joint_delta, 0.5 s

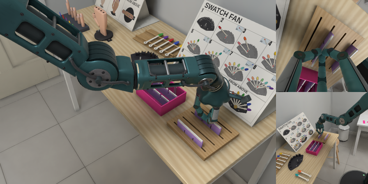R joints 41 33 51 20 -49 147, 507 -330 836, 0 0 -100, -96 29 0, 0, tips 0 -10 152, 6 3 151, -6 3 151. Torso joints 758. Base. Camera -47 -508 1474, 55 47 -69, 62 -78 -4

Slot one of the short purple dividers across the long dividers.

R491473669512344473513t500520488i479488485m520487485
